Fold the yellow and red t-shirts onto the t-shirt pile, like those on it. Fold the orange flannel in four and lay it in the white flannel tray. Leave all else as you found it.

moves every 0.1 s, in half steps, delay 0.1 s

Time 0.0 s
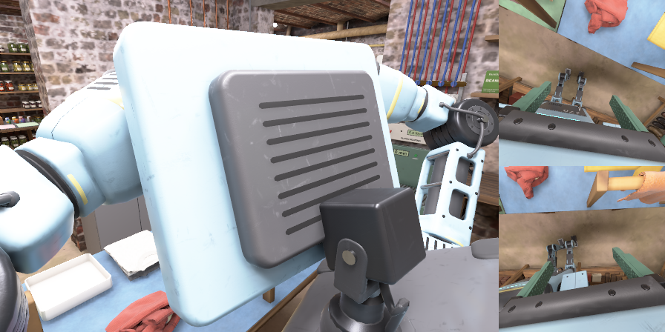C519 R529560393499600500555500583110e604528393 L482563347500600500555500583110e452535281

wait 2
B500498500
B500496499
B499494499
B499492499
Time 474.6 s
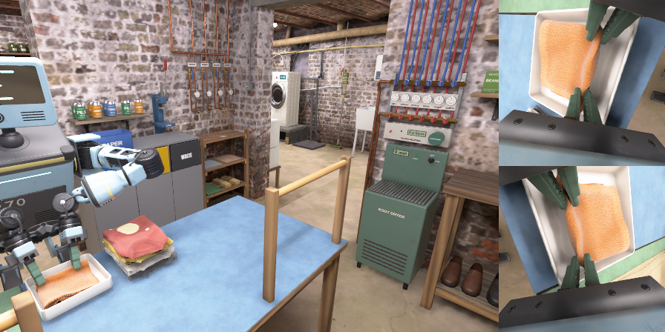C519 R342658430544587478565452441010e274574389 L357658449525587458435548560008e401589518

hold
hold
R500500500502500501510 L503500500500500500510
L503500500500500500504
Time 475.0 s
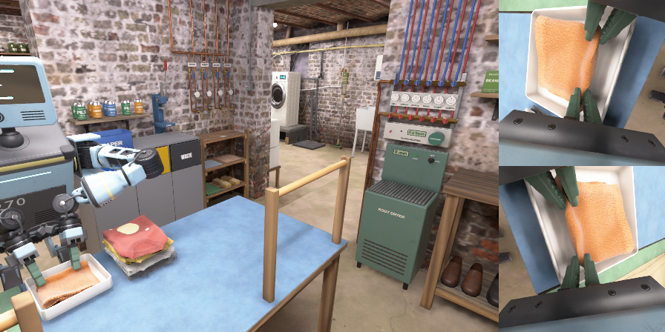C519 R341659430544587478565453440015e274574389 L356659449525587458435547560008e401589518

R501498498500500500490
hold
hold
hold
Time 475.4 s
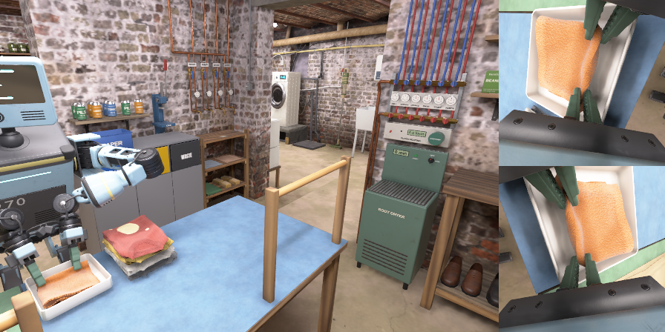C519 R341659430544587479565453440013e274574389 L357659449525587458435547560009e401589518

R500500500500500500510 L500498500502500501511
L501498498
hold
hold
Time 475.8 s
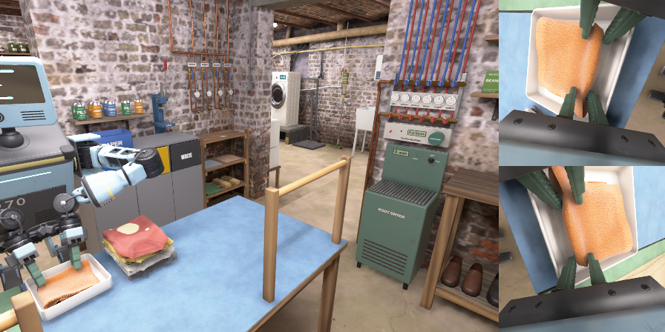C519 R341659430544587479565453440023e274574389 L357658449524588458435547560023e401588518

hold
hold
R498490503500500500503 L495490503
R491478508500500500505 L490478510500500500504
R486464512502500501500 L484466513502500501500
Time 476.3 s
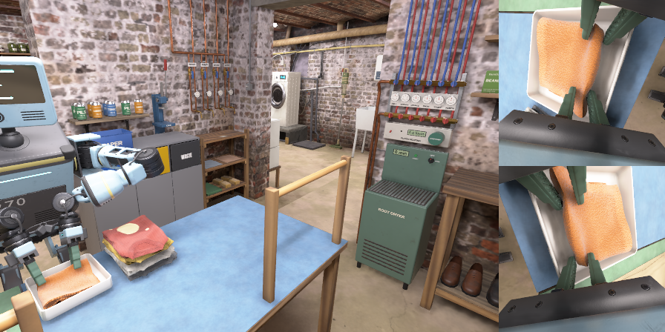C519 R341656431544587479565453440028e273573389 L356656450524588458435547560027e401587518

R484456513503500505500 L483456515505500504500
R486452512505500507500 L486450512505500507500
R487450513507500508510 L488450511507500508511
R489450507510502510500 L495450509510500510500
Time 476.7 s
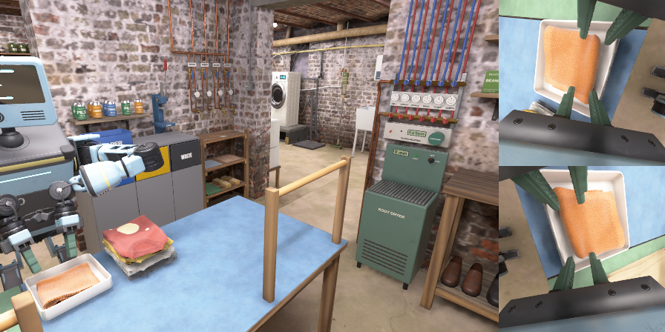C519 R338647433541590482566457439035e270567390 L353647453521590461433543561034e401583519

R489450501510502513508 L501448508511500512507e504462521
R487450497510502513500 L504448511511502512500
R487450494511502512508 L506450512511502512509
R487452490511502512500 L509452515511502512500
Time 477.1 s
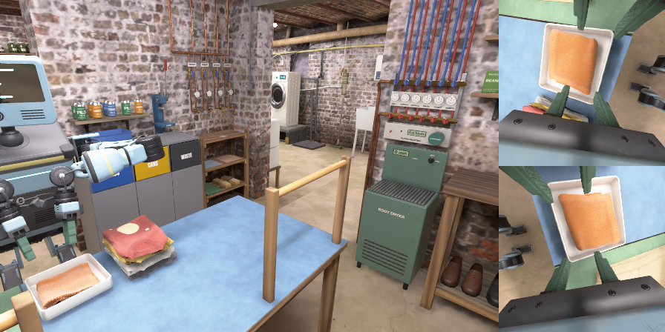C519 R335636433532594488569468435052e265560390 L353636455513594469431532565052e402575523

R487450487510502510509 L512450514510502510509
R486452486508500509500e467482500 L514452514508502509500
R485454483508500509508e467484500 L519452515508502509508
R488454480507502508500 L522454515507502508500
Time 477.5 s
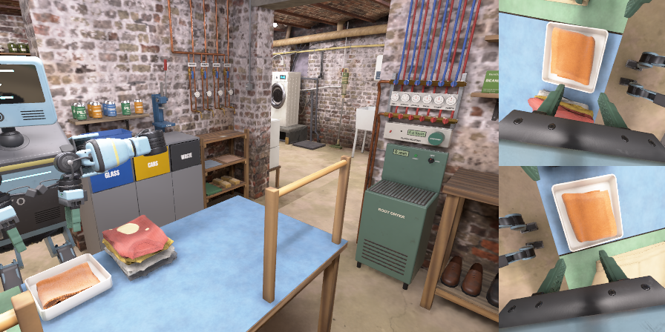C519 R331624430524597496571480432071e256556389 L356624459504597476430520568072e403571531

R487456477507502508504 L524456511507500508504e502482527
R489466481505502507500 L521466509506500505500
R491478485505502504500 L515476507505500504500
R496490492 L509490505
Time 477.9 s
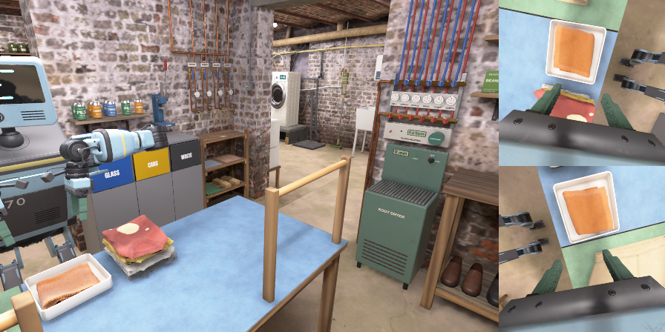C519 R329616426520598500570485431075e252555388 L360616461501598480430515569076e404568535

R500496497
L500500500
hold
B499500500
B492500500
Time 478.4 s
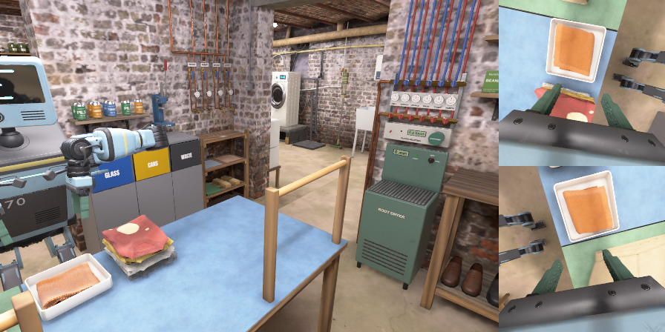C519 R329616426520598500570486430075e251555388 L361615461500598480429514569076e404568536

B478500500
B462500500
B451500500
B446500500
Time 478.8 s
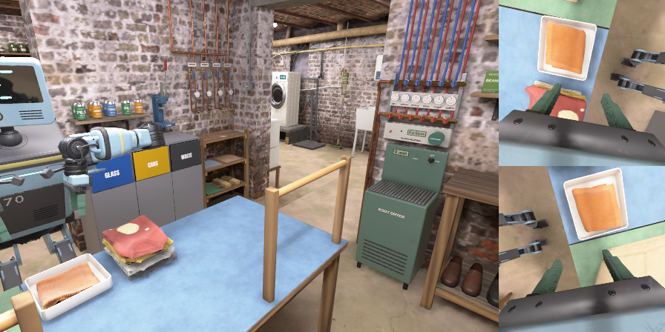C519 R318616436520598500570486430075e240555398 L351615471500598480429514569076e393568546

B445500499
B452500499
B462500500
B476500500
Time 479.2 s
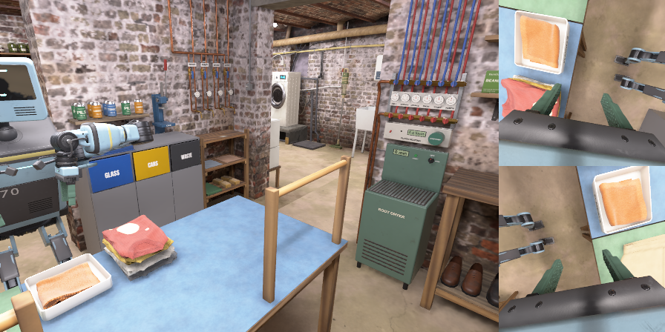C519 R304615450520598500570486430075e228555411 L336615486500598480429514569076e381568558

hold
hold
hold
hold
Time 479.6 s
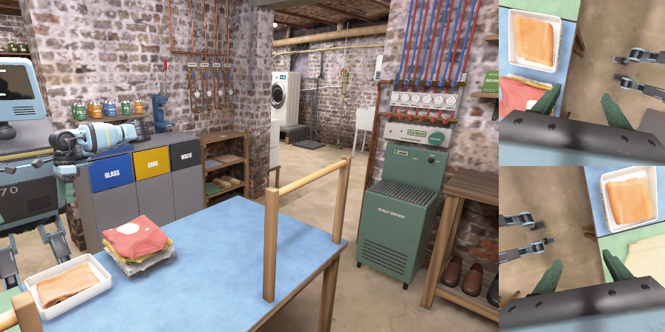C519 R302616452520598500570486430075e223555415 L334616487500598480429514569076e377568563

hold
hold
hold
hold
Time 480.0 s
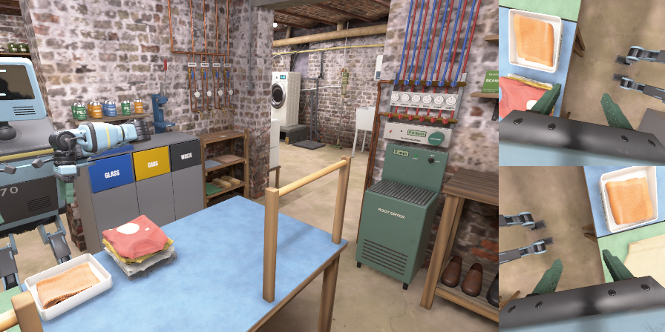C519 R301616453520598500570486430075e223555415 L334615488500598480429514569076e377568563

hold
hold
hold
hold
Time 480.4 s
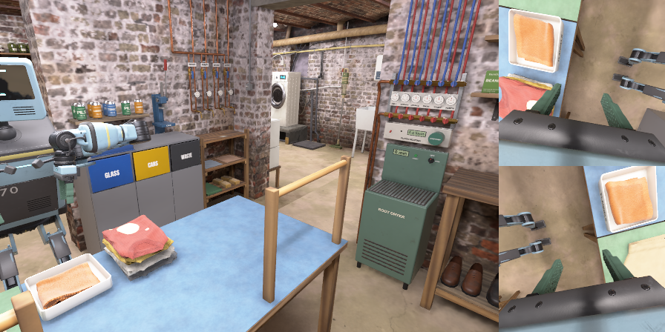C519 R301616453520598500570486430075e223555415 L334615488500598480429514569076e377568563

hold
hold
hold
hold
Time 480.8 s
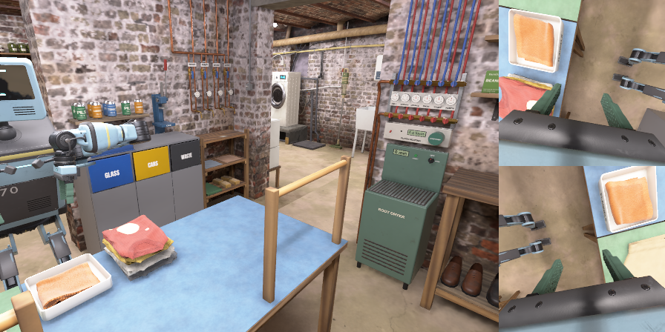C519 R301616452520598500570486430075e223555415 L334615488500598480429514569076e377568563

hold
hold
hold
hold
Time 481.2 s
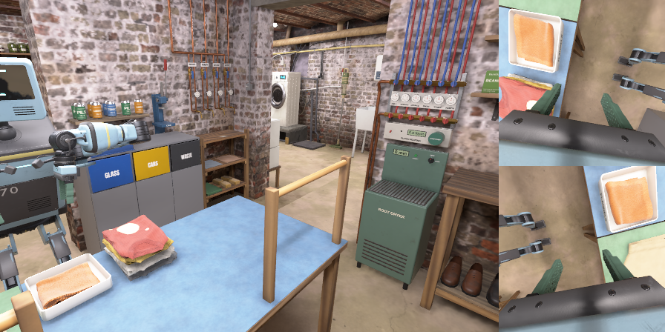C519 R301616452520598500570486430075e223555415 L334615488500598480429514569076e377568563

done
